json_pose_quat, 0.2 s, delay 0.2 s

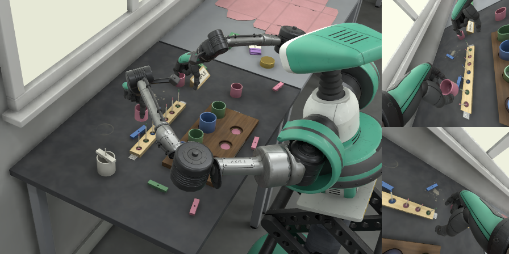R 584 -113 118, -1 1 -100, 98 -20 -1, 42, tips 15 7 124, 15 85 126, 6 44 74, -10 41 65, -22 40 59. L 619 126 144, 1 0 -100, -59 81 0, 23, tips 15 -19 124, 15 -71 125, 6 -43 67, -10 -41 59, -21 -40 54. Base. Camera -69 1248 1191, 32 -69 -65, -88 -46 7
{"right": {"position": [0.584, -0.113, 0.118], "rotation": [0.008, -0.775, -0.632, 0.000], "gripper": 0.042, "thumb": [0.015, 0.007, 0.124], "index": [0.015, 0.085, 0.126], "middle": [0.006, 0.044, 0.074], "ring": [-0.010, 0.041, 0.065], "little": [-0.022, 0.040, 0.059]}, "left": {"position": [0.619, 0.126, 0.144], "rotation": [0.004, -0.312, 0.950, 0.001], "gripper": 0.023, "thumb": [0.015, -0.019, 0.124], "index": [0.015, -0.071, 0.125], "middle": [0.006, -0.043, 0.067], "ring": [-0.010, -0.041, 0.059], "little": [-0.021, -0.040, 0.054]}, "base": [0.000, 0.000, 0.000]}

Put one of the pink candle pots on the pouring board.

{"right": {"position": [0.655, -0.208, 0.090], "rotation": [0.002, -0.811, -0.586, -0.002], "thumb": [0.015, 0.008, 0.124]}, "left": {"position": [0.492, 0.109, 0.135], "rotation": [-0.004, -0.207, 0.978, 0.002], "gripper": 0.009, "thumb": [0.016, -0.030, 0.122], "index": [0.017, -0.059, 0.123], "middle": [0.006, -0.044, 0.063], "ring": [-0.011, -0.042, 0.056], "little": [-0.022, -0.042, 0.051]}}
